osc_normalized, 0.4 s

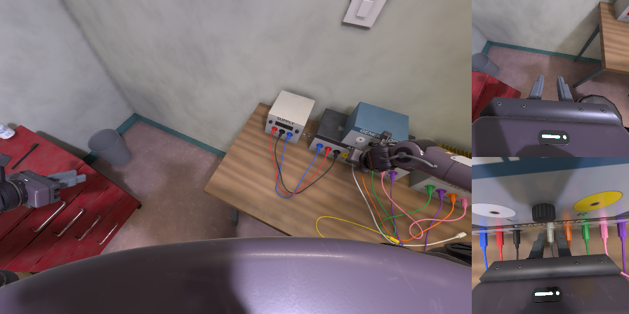R 465 -501 840, 43 -25 -87, -50 -86 0, 24. L 383 454 986, 65 -31 -70, -43 -90 1, 27. Base. Camera 122 -3 1476, 53 -3 -85, -6 -100 0

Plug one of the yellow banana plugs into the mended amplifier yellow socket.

[-0.128, 0.074, 0.263, -0.009, -0.019, 0.094, 0.56, -0.067, -0.320, -0.102, 0.036, 0.059, -0.154, 0.51, 0.000, 0.000, 0.000]
